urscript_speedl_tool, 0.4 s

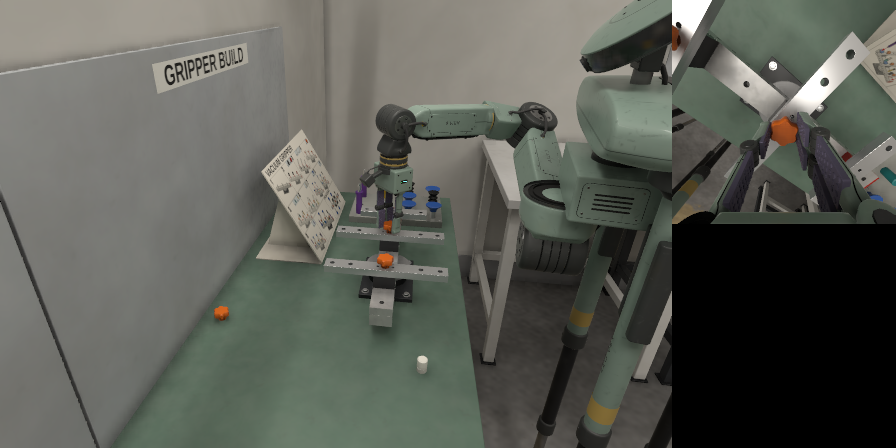R 127 476 949, 0 100 0, -50 0 86, 32. Base. Camera 644, -1 45 89, 100 1 0

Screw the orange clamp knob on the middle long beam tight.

speedl(in_tool([0.001, 0.000, -0.002, 0.00, 0.00, 2.18]), a=5)
rq_move(208)
set_base([0.000, 0.000, 0.000])
